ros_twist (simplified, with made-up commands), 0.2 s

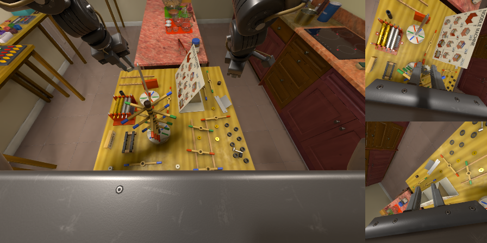R 550 -220 419, 41 -29 -86, -81 32 -49, 26. L 568 226 429, 35 -18 -92, 18 -95 25, 23. Base. Head 0 60. Camera 119 0 752, 50 0 -87, 0 -100 0

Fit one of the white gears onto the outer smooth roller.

right_twist: {linear: {x: -0.001, y: -0.003, z: 0.000}, angular: {x: 0.00, y: 0.00, z: 0.00}}
right_gripper: {position: 0.026}
left_twist: {linear: {x: 0.000, y: 0.000, z: 0.000}, angular: {x: 0.00, y: 0.00, z: 0.00}}
left_gripper: {position: 0.000}
cmd_vel: {linear: {x: 0.041, y: 0.001}, angular: {z: 0.38}}
head: {pan: 0.00, tilt: 0.00}
